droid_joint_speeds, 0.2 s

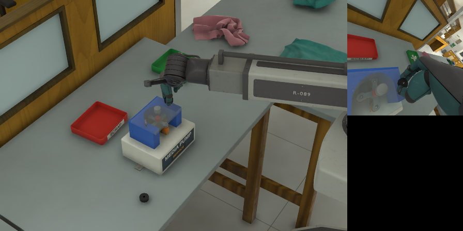R joints -18 86 78 -34 -72 70, 663 106 178, -1 0 -100, 70 -71 -1, 21, tips 17 29 122, 24 63 123, 6 65 122, -8 29 71, -16 30 62. Torso joints 697. Base. Camera -139 1199 1337, 43 -60 -67, -82 -57 -2

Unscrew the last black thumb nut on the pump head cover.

[0.36, -0.01, -0.143, 1.05, 1.22, -2.52, 0.94, -0.013, -0.061, 0.041, 0.004, 0.033, 0.011, -0.001, 0.034, 0.020, 0.000, -0.003, -0.010, 0.001, 0.001, -0.007, 0.000, 0.000, 0.000, 0.00]
